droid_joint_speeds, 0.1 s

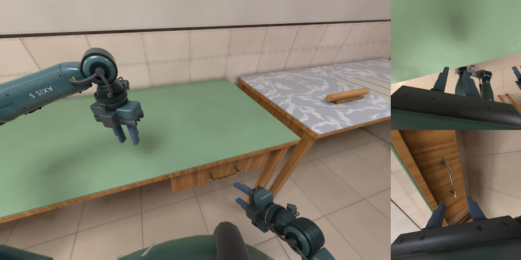R joints -14 24 -20 124 -149 44 -98, 395 -87 764, 65 56 -51, -47 -24 -85, 50. L joints 84 62 -71 117 -86 103 -126, 397 268 964, 0 0 -100, -1 -100 0, 34. Torso joints 337. Base. Camera 113 15 1274, 75 14 -65, 18 -98 0

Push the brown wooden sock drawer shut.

done
